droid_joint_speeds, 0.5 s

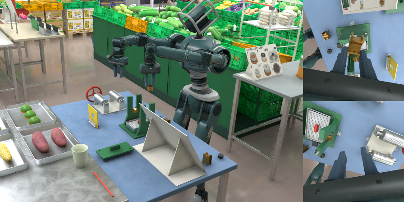R joints 104 5 -97 38 -77 97 3, 614 -90 1163, 1 1 -100, 51 -86 0, 31. L joints 107 27 -95 63 -77 99 103, 574 188 1182, 0 -1 -100, 91 -40 1, 24. Torso joints 480. Base. Camera 1632 1635 1861, -55 -74 -40, -81 59 3

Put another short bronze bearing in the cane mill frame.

[0.00, 0.00, 0.00, 0.00, 0.00, 0.00, 0.00, 0.72, -0.12, 0.06, 0.03, 0.19, -0.08, -0.09, -0.81, 1.00, 0.000, 0.000, 0.000, 0.000]
